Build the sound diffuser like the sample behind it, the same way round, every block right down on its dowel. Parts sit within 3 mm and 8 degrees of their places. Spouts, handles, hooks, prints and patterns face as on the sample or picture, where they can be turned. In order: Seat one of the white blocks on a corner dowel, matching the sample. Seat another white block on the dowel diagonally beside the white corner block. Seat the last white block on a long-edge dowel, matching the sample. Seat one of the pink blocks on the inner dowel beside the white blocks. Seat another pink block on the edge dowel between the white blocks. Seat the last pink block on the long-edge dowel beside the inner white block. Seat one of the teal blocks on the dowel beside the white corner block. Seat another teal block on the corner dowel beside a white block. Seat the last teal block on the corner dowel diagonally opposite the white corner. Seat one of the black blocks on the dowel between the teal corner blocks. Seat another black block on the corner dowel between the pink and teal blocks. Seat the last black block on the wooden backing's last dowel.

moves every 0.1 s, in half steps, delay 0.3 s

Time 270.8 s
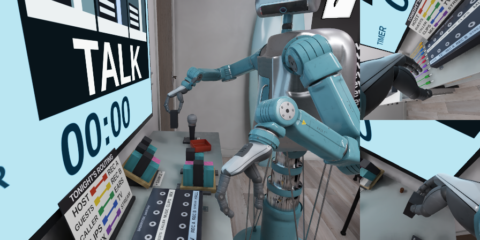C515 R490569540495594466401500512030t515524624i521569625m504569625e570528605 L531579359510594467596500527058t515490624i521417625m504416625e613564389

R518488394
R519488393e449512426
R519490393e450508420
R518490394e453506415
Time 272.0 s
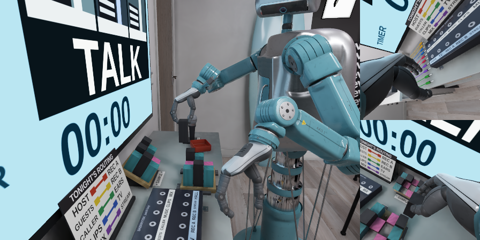C515 R501563472496594466401500511030t515524624i521568625m504569625e542535556 L531579359510594467596500527058t515490624i521417625m504416625e613564389

R504532472e492482483
R501524492e496492495
hold
hold
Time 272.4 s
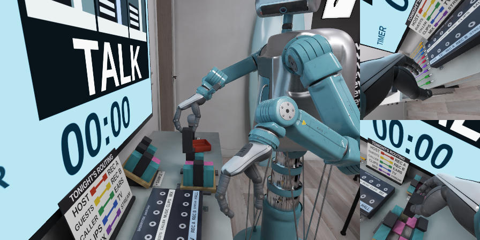C515 R504567455496594466401500511030t515524624i521568625m504569625e540532541 L531579359510594467596500527058t515490624i521417625m504416625e613564389

hold
R501500502500498500500
R502502503
R502512503
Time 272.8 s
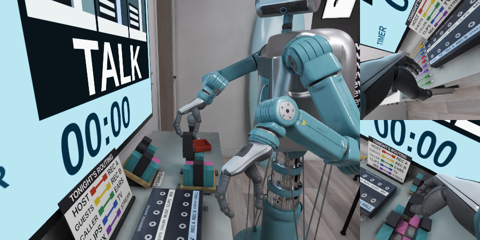C515 R504570454496594466401500511030t515524624i521568625m504569625e539531541 L531579359510594467596500527058t515490624i521417625m504416625e613564389

R501524502
R500528503
R500528503
R500526503
